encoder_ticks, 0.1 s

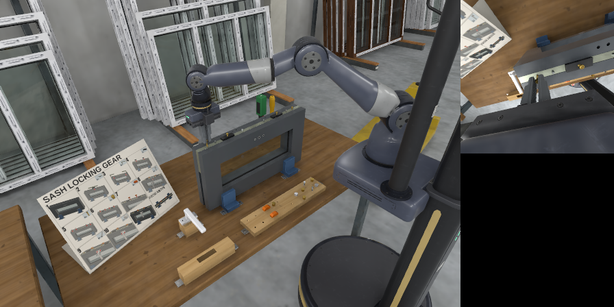R joints -51 62 31 0 87 52, 461 501 1063, -1 -1 -100, -1 -100 1, 8. Torso joints 588. Base. Camera -336 953 1629, 67 -47 -57, -60 -80 -6
1465,2757,2404,2049,3035,2638,8,588,0,0,2048

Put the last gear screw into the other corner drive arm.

1465,2758,2406,2049,3032,2638,0,588,0,0,2048
